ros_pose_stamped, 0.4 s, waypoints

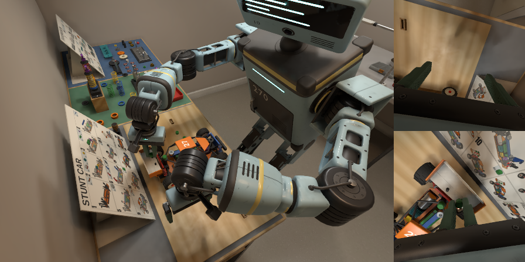R 623 -18 143, 0 0 -100, 87 -50 0, 15. L 595 229 157, 0 0 -100, 100 0 0, 110. Base. Camera 708 437 742, -35 -59 -73, -88 47 4
right_pose: {position: {x: 0.6228, y: -0.0181, z: 0.1431}, orientation: {x: -0.866, y: -0.500, z: 0.000, w: 0.001}}
right_gripper: {position: 0.0148}
left_pose: {position: {x: 0.5954, y: 0.2287, z: 0.1566}, orientation: {x: 0.706, y: 0.708, z: -0.001, w: 0.000}}
left_gripper: {position: 0.1099}
base: {forward: 0.0000, left: 0.0000, turn_left: 0.000}

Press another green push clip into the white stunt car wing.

right_pose: {position: {x: 0.6225, y: -0.0180, z: 0.1306}, orientation: {x: -0.866, y: -0.499, z: 0.000, w: 0.001}}
right_gripper: {position: 0.0000}
left_pose: {position: {x: 0.5953, y: 0.2286, z: 0.1569}, orientation: {x: 0.706, y: 0.708, z: -0.001, w: 0.000}}
base: {forward: 0.0001, left: 0.0000, turn_left: 0.000}
